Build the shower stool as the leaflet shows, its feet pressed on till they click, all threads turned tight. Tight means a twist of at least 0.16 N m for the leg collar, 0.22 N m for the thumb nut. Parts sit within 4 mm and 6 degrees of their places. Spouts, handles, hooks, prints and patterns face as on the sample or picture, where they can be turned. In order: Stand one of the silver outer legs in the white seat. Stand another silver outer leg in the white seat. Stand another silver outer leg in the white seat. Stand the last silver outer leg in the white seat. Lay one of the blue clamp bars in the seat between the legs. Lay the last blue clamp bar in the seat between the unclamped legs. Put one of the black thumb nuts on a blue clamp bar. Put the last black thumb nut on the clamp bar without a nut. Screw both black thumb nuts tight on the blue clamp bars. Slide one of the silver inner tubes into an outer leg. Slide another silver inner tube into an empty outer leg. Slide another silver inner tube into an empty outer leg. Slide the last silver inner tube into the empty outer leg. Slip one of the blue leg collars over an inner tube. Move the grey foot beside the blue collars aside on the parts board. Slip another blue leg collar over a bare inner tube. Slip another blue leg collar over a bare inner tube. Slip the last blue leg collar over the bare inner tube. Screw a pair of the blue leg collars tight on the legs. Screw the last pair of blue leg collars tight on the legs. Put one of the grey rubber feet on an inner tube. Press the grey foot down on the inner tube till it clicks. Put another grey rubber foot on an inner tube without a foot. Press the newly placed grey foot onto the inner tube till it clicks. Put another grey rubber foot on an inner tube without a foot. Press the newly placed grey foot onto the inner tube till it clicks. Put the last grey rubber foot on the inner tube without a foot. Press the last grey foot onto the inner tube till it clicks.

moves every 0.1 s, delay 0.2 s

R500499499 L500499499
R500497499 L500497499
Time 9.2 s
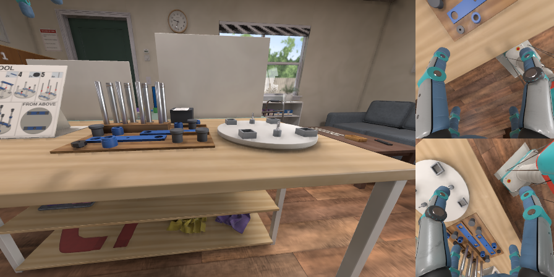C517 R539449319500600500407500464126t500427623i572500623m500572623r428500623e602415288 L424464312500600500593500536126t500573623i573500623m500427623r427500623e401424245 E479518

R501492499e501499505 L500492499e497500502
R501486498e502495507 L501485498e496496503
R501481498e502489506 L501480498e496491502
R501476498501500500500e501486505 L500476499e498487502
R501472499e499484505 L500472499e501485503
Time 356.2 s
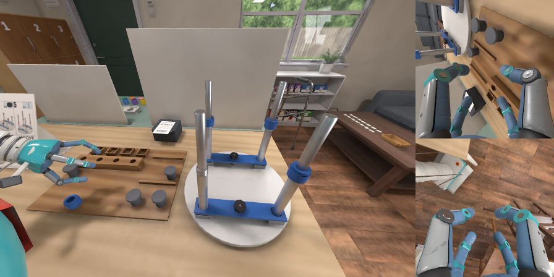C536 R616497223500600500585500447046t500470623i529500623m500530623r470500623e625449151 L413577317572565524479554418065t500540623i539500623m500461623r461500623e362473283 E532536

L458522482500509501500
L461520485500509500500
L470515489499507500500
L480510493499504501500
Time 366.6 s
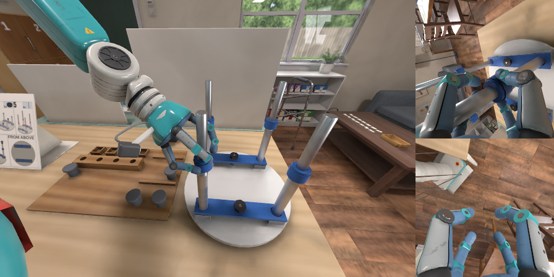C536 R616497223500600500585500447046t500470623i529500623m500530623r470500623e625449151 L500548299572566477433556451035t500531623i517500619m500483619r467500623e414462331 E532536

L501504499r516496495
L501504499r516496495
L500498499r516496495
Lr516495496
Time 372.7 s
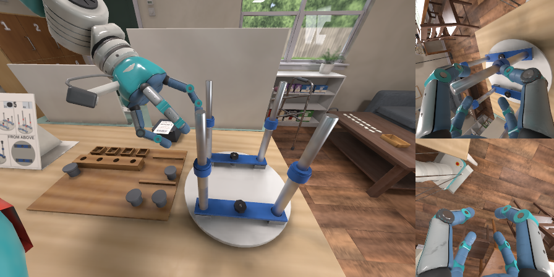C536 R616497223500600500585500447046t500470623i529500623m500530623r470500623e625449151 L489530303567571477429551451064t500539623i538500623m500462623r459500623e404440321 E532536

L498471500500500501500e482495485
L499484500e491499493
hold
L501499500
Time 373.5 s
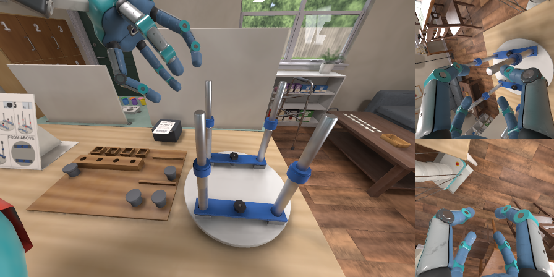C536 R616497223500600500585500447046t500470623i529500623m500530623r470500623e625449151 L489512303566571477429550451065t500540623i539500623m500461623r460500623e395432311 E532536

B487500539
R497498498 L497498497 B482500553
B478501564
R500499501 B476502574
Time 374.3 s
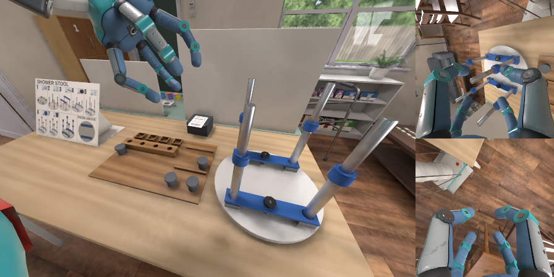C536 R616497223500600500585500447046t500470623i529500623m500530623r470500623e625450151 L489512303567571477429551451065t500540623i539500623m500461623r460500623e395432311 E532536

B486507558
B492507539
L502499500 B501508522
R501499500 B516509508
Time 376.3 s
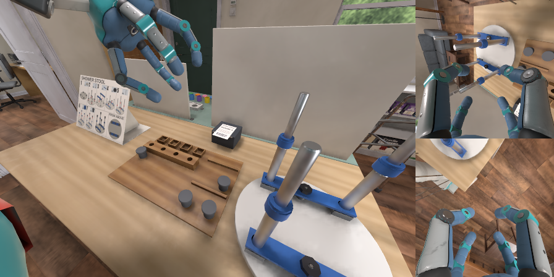C536 R616497223500600500585500447046t500470623i529500623m500530623r470500623e624449150 L489512303567571477429551451065t500540623i539500623m500461623r460500623e395432311 E532536

hold
R500504499e501507500 L500504499e500505500
R499512499e502517501 L499512499e501513500
R499520499e502525501 L499520499e501520501
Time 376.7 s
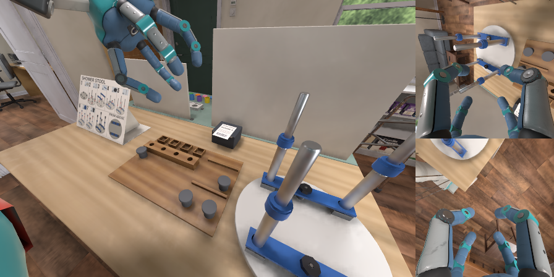C536 R616497223500600500585500447046t500470623i529500623m500530623r470500623e625449150 L489512303567571477429551451065t500540623i539500623m500461623r460500623e395432311 E532536

R500522500e502526501 L500522500e501522502
R500521500e501524501 L500521500e501521502
R500516500e501523501 L500515500e499519499
R499507499e501517501 L500507500e498512497
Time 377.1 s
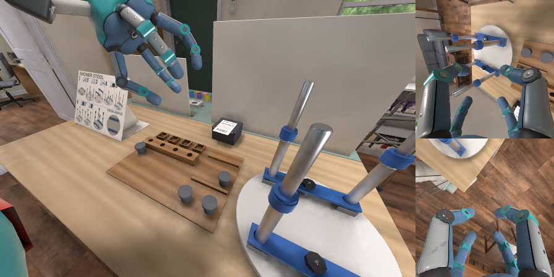C536 R616498223500600500585500447046t500470623i529500623m500530623r470500623e625451151 L489513303567571477429551451065t500540623i539500623m500461623r460500623e395432311 E532536

hold
hold
hold
R500500500 L499500499
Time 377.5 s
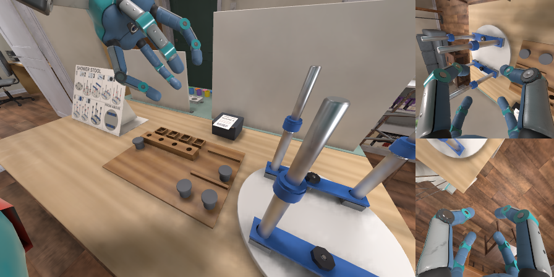C536 R616496222500600500585500447046t500470623i529500623m500530623r470500623e626452151 L489511304567571477429551451065t500540623i539500623m500461623r460500623e395431311 E532536

hold
E486500
E459500
E425500
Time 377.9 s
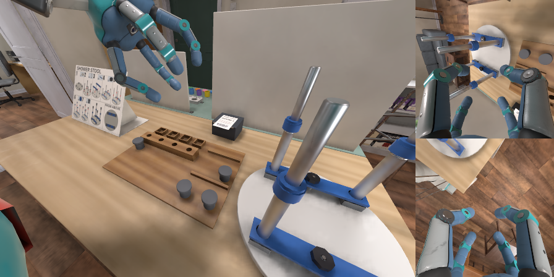C536 R616497223500600500585500447046t500470623i529500623m500530623r470500623e626452151 L489512303567571477429551451065t500540623i539500623m500461623r460500623e395432311 E532536

E397500
E384500
E389500
E411500
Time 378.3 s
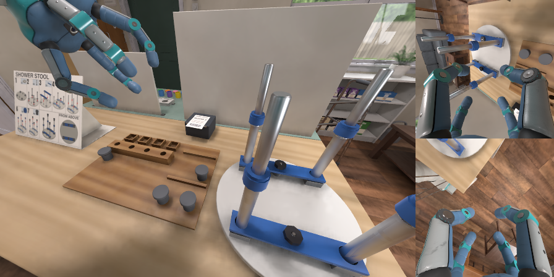C536 R614497251500600500595500470046t500470623i529500623m500530623r470500623e641452185 L471512298570571494443551435065t500540623i539500623m500461623r460500623e377432281 E517536

E446500
hold
hold
hold
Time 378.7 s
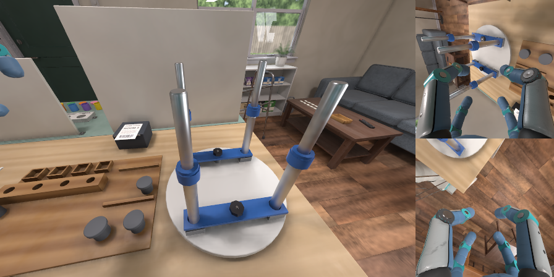C536 R595496294500600500599500511046t500470623i529500623m500530623r470500623e647452244 L445512279567571523474551418065t500540623i539500623m500461623r460500623e366432227 E494536

hold
hold
hold
R497500500498503500500t500495500i505500500m500505500r495500500 L505501506500503500500t500503500i503500500m500497500r498500500
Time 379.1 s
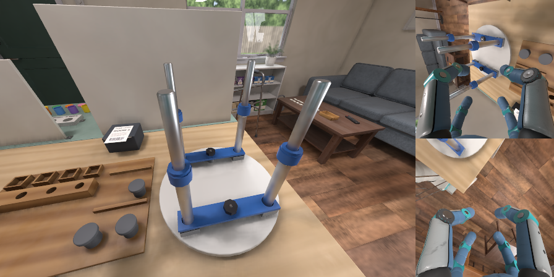C536 R593496297500600500599500514046t500470623i529500623m500530623r470500623e646452248 L444512278566571525477551417065t500540623i539500623m500461623r460500623e367432223 E492536

R493501501496506499500t500488500i513500500m500512500r487500500 L510505512500507499500
R489502505494510499500 L517509519499512499500t500502500
R485503506492513499500m500508500r492500500e491522533 L523511523499515499500
R483504506491514499500e488515532 L528513522500517498500
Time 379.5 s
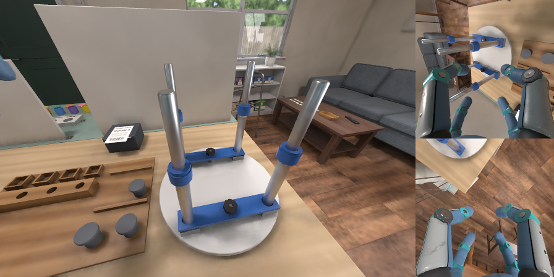C536 R592497297500600497600500510056t500465624i534500623m500534623r466500623e646456253 L446513280567571522473551418069t500542623i541500623m500459623r459500623e367433228 E492536

R483504507490515498500e486507530 L531513518500518497500
R483503507490515498500e486505527 L532514514500518498500
R483503508490515498500e486502524 L532513510500518498500
R483504509490516499500e485499522 L534513506500518498500
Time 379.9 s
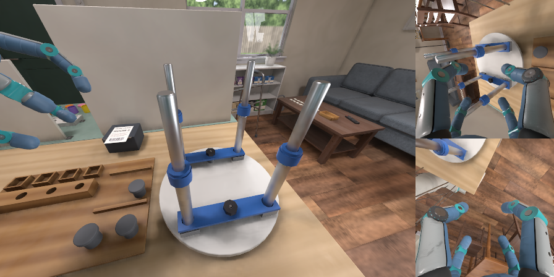C536 R584499300500598482599497487070t500458623i542500623m500542623r458500623e639464269 L459520290572569501452551428070t500542623i542500623m500458623r459500623e375443253 E492536

R483503509490516499500e486500520 L535514502500518498500
R483503508491515499500e486498518 L535513498500517498500
R483503508491515499500e487497516 L533512495500516498500
R483503508490516499500e487498515 L526509493499513499500
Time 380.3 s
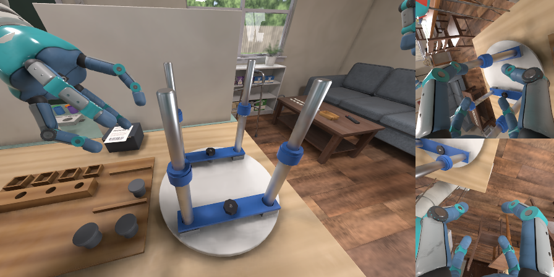C536 R577501303497595469594492467070t500458623i542500623m500542623r458500623e635463276 L472525292572567483438552442070t500542623i542500623m500458623r459500623e383450265 E492536

R483503508490516498500 L518505494500508500500
R483504506491515498500 L509503496500504500500
R483504505491515499500
R483504505490515499500
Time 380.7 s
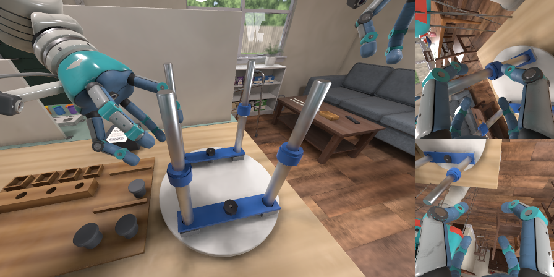C536 R569503307491589456584483448070t500458623i542500623m500542623r458500623e629463283 L483530289569566469429553454070t500542623i542500623m500458623r459500623e393456274 E492536

R483503504490516499500
R482503502490516498500
R482504500490515498500
R483504498491515499500
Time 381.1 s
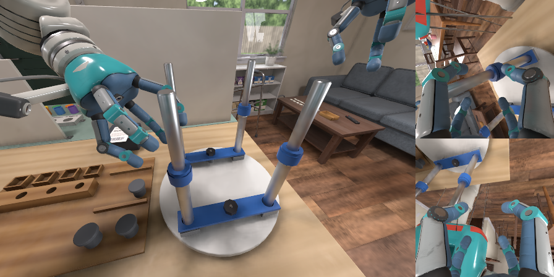C536 R562505309482582446570473434070t500458623i542500623m500542623r458500623e624466287 L484530289568566468428553455070t500542623i542500623m500458623r459500623e394457275 E492536

R485504496491516499500
R487505493490516499500
R487507491490515499500
R485517492492512499500
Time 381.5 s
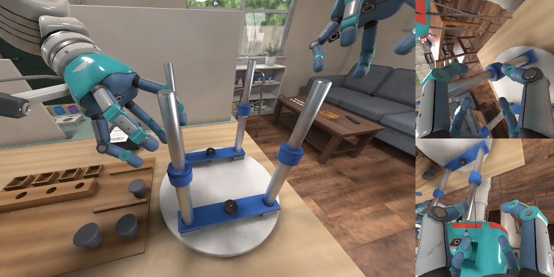C536 R554507309470575441552461424070t500458623i542500623m500542623r458500623e622469289 L484530289569566468428553455070t500542623i542500623m500458623r459500623e394457275 E492536

R483528494494509499500
R486538495496507499500
R491541495497505499500
R495534495498504500500
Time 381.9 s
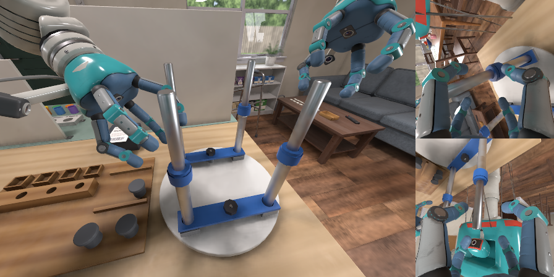C536 R547514306461568438537450422070t500458623i542500623m500542623r458500623e622475289 L484530289568566468428553455070t500542623i542500623m500458623r459500623e394457275 E492536

R497524496499503500500
R498512498
hold
hold
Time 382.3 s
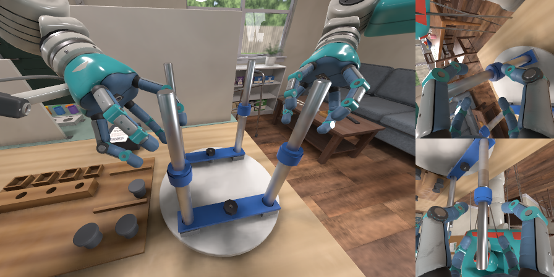C536 R544529304457566438532447422070t500458623i542500623m500542623r458500623e621482289 L484530289568566468428553455070t500542623i542500623m500458623r459500623e394457275 E492536

hold
hold
hold
R501497499
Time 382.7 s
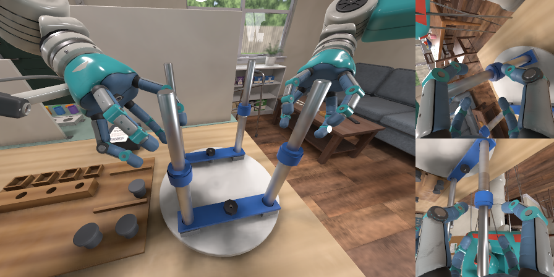C536 R544530304457566438532447421070t500458623i542500623m500542623r458500623e621483289 L484530289569566468428553455070t500542623i542500623m500458623r459500623e394457275 E492536

hold
hold
hold
R495504494 L506503497
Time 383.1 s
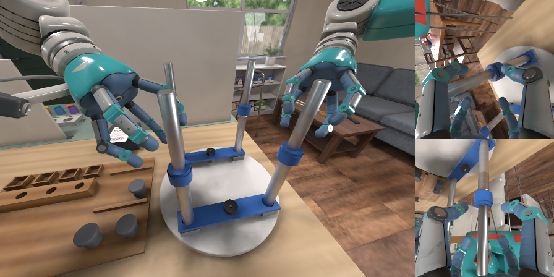C536 R544530304457566438532447421070t500458623i542500623m500542623r458500623e621483289 L484530289569566468428553455070t500542623i542500623m500458623r459500623e394457275 E492536

R490509488 L512509494
R488513484 L516513492
R489515484 L517514492
R490514485 L516513492
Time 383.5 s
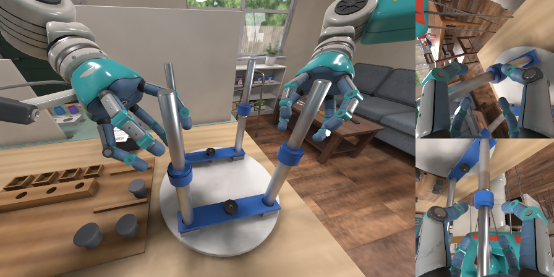C536 R542532302457566438532447421070t500458623i542500623m500542623r458500623e620484289 L486532288568566468428553455070t500542623i542500623m500458623r459500623e396458276 E492536

R492510488 L513510493
R495505492 L507505496
hold
hold
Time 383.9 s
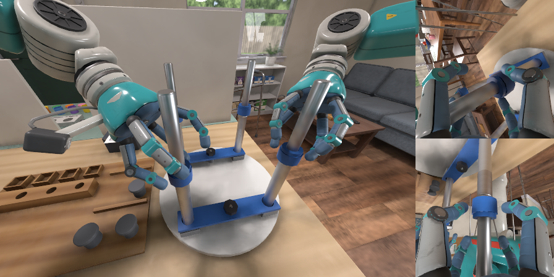C536 R538538295457566438532447421070t500458623i542500623m500542623r458500623e620488288 L493538285568566468428553455070t500542623i542500623m500458623r459500623e401462279 E492536

hold
R500499500500501500500t500509500i492500500m500492500r508500500 L500499499500501500500t500492500i492500500m500508500r508500500
Rt500512500i488500500m500488500r512500500 Lt500488500i488500500m500512500r512500500
R500499500500502500500t500513500i488500500m500488500r512500500 L500499499501502500500t500488500i488500500m500512500r512500500
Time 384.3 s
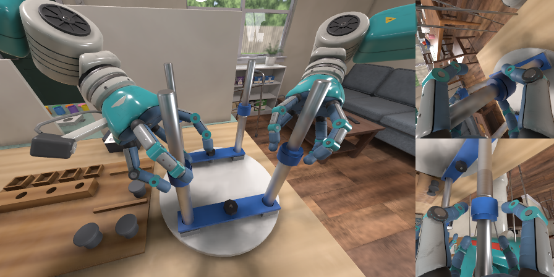C536 R537539295457566438532447421070t500458623i542500623m500542623r459500623e620488288 L493539285568566468428553455070t500542623i542500623m500459623r459500623e401462279 E492536

R500499499500502500500t500501499i495500500m500494499r505500500 Lt500498500i497500500m500503500r503500500
R500498498500502500500t500499499i501500500m500495500r505500500 L500498499500502500500t500494497i493500497m500507497r509500497
R500498498500503500500t500508498i491500498m500493498r507500498 L500499499500502500500t500488496i486500495m500514495r517500494
R500500499500508500500t500516496i482500495m500485495r515500495 L500500499500504500500t500485495i483500493m500517493r521500492
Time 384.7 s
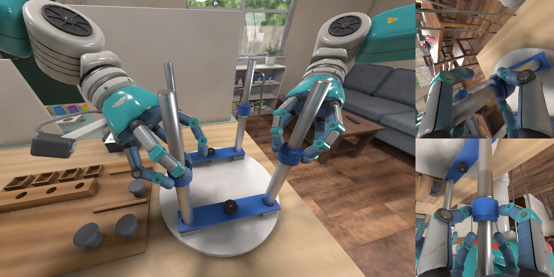C536 R537539295455566439529447421051t500466624i535500624m500530623r469500623e620488288 L493539285568566467427553457052t500534624i531500623m500469623r466500623e402462279 E492536

R500501500500514500500t500520494i476500492m500481492r519500492 L500499499500506500500t500484495i485500494m500515494r522500492
R500500499500517500500r514500494 L500499499500508500500t500484495i491500497m500509497r522500493
R500499499500517500500t500516494m500493497r507500497 L500499499500508500500i496500500m500504500
R500499499500517500500r501500500 L500499499500508500500i499500501m500501501
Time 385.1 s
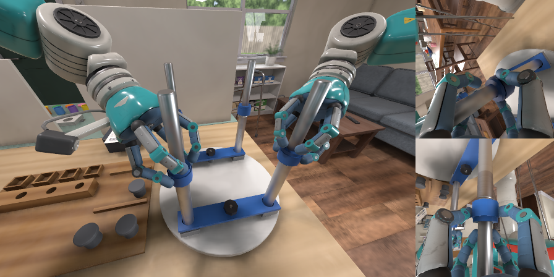C536 R537539296445566448514447417030t500469623i533500623m500512617r487500617e625487284 L493539285564566461424553463031t500532623i513500616m500487616r468500622e403464280 E492536

R500499499500518501500m500501501r499500501 L500499499500508500500
R500499499500518501500 L500499499501507500500
R500499499500518500500t500515495i480500493m500502501r498500501 L500499499501507500500
R500499499500517500500t500514495i481500494m500502501r498500501 L500499499500508500500
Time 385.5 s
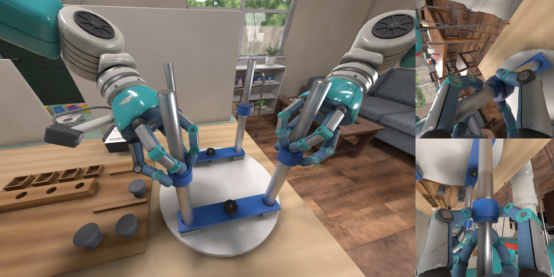C536 R537539296435565462495447416028t500469623i533500623m500511616r488500617e630485279 L493539285560566454420553471030t500532623i512500617m500488617r468500622e405465281 E492536

R500500499500517500500m500503501r497500501 L500499499500508500500
R500500499500518500500m500502501r498500501 L500499499500508500500
R500500499500518500500t500515495i480500494m500499500r501500500 L500499499500508500500
R500500499500518500500t500516494i478500493m500498499r502500499 L500499499500508500500
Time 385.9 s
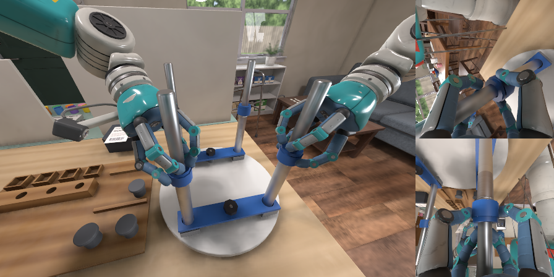C536 R536539297427566480474447420030t500469623i533500623m500513617r486500617e635483274 L492539284555566448418553481030t500532623i512500617m500488617r468500623e408466282 E492536

R500500499500518500500r503500498 L500499499500507500500
R500500499500517500500r501500499 L500499499500507500500
R500500499500517500500i479500493 L500499499500508500500
R500500499500518500500 L500499499500508500500
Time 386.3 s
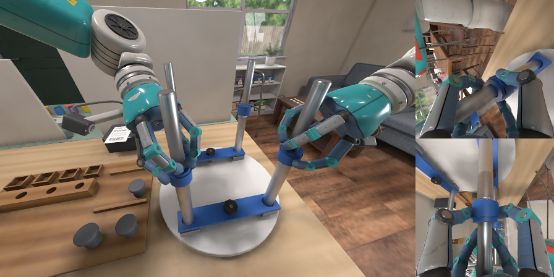C536 R536539298425566500454447429029t500469623i533500623m500512617r488500616e638478270 L492539284549566442416553490030t500531623i512500617m500488617r468500623e412467284 E492536

R500500499500518500500 L500499498500508500500
R500500499499517500500 L500499498500508500500
R500500499500516500500 L500499499500507500500
R500500499500511500500
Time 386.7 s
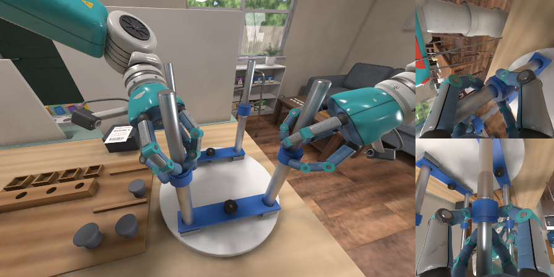C536 R536539298427565519438447443029t500469623i533500622m500512617r488500616e640478267 L492539284542565437416554500030t500531623i512500617m500488617r468500623e416468285 E492536

R500500499500505500500
hold
L500499499500501500500
hold
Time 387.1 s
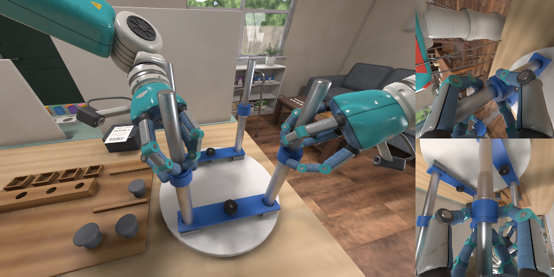C536 R536539299430565528431446451029t500469623i533500622m500512617r488500616e641485264 L492539284539565435416554504030t500531623i512500617m500488617r468500623e418468285 E492536

hold
R500499499
hold
hold
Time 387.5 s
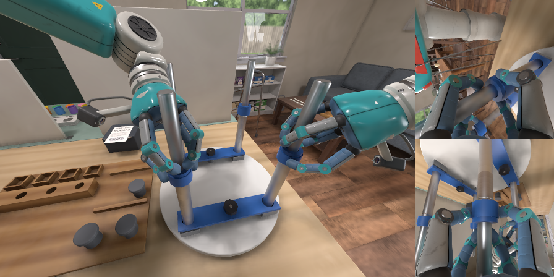C536 R536539299430565528431446451029t500469623i533500622m500512617r488500616e641485264 L492539284538565435416554504030t500531623i512500617m500488617r468500623e418468285 E492536

R500499499
Rt500514495i481500494 Lt500487496r519500494
Rt500506498i492500498 L500499499500499501500t500494499r508500498
R499500499500499500500t500499500i501500500m500501500 Lt500501500r499500500
